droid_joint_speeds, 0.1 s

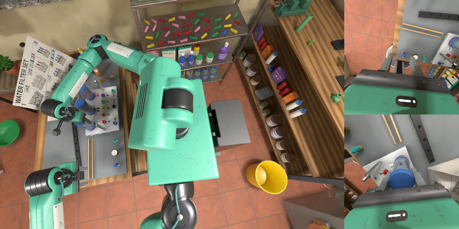R joints 77 40 -78 108 -99 96 166, 548 -162 1032, 0 0 -100, 99 -16 0, 56. L joints 93 38 -83 121 -84 96 89, 465 119 1130, 0 0 -100, 11 -99 0, 50. Torso joints 718. Base. Camera 73 113 1836, -2 -31 -95, -99 10 -1

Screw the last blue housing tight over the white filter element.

[0.00, 0.00, 0.00, 0.00, 0.00, 0.00, 0.00, 0.35, 0.00, 0.00, 0.00, 0.00, 0.00, 0.00, 0.00, 0.55, 0.000, 0.000, 0.000, 0.00]
